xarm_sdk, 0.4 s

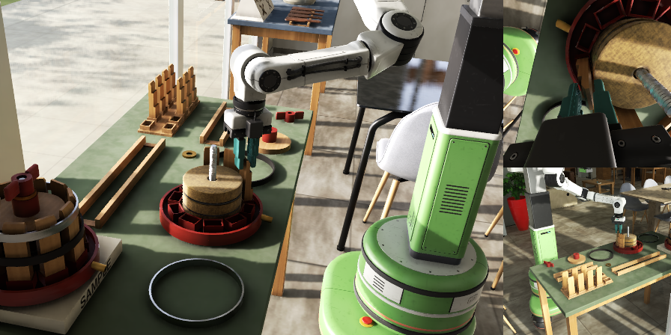R 464 438 135, 0 0 -100, 83 56 0, 20. Base. Camera 290 1507 692, 13 -88 -47, -98 -18 7
arm.set_servo_cartesian([464.5, 438.0, 135.3, -179.8, -0.2, 124.2])
arm.set_gripper_position(180)
base.move(0.0, 0.0, 0.0)

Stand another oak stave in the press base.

arm.set_servo_cartesian([475.3, 425.0, 176.6, -180.0, 0.3, 124.2])
arm.set_gripper_position(216)
base.move(0.1, -0.1, 0.0)
